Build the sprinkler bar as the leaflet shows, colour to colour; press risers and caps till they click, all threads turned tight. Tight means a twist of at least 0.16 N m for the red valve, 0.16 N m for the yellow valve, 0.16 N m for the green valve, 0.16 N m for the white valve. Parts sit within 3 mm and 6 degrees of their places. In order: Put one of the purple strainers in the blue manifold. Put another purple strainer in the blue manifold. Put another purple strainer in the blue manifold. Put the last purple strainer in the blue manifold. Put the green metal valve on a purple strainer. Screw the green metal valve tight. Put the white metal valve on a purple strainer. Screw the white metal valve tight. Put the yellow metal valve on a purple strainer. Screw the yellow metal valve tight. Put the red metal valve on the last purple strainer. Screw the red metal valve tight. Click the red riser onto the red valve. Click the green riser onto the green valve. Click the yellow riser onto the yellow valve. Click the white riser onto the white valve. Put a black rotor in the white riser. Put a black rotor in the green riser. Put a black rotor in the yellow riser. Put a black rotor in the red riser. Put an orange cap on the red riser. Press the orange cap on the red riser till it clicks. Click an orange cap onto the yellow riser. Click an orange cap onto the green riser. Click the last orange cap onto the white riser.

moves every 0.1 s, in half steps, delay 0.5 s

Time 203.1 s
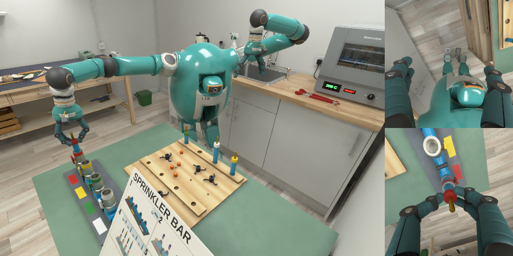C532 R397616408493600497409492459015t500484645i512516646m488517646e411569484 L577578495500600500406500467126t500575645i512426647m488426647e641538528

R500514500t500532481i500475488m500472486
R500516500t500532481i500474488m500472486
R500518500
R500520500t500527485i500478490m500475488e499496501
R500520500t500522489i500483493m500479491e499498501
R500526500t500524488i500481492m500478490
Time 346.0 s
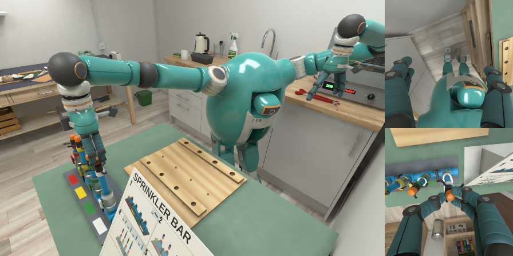C532 R440594358503600495561494421007t500488645i512512646m488511647e464559427 L634578432500600500406500466126t500575645i512426647m488426647e697538466

Rt500497500i500504500m500503500
R500498500t500497500i500504500m500504500
R500484500m500503500
R503470497t500498500m500503500
R514476482
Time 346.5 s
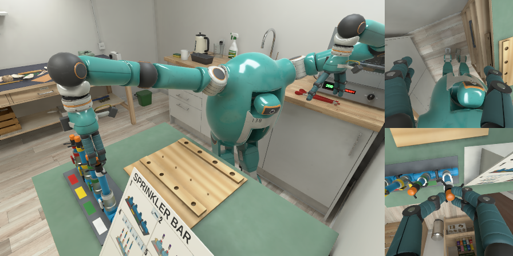C532 R440594358503600495561494421009t500486645i512513646m488513647e464559427 L634578432500600500406500466126t500575645i512426647m488426647e697538466

R525490470
R520502477t500499500i500501501
R506508492
R499514499
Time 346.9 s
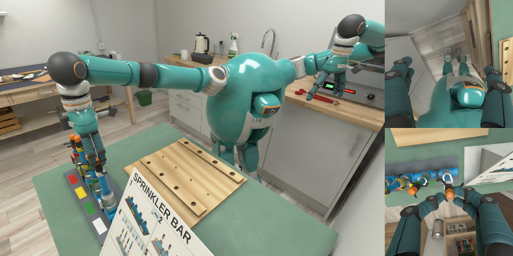C532 R440592358503600495561494421016t500483645i512516646m488516647e465559426 L633578432500600500406500466126t500575645i512426647m488426647e697538465

R499520501
R500526500e489502515 Le500500500
R500534497t500496502e488504516
R498538494t500492504e491508511
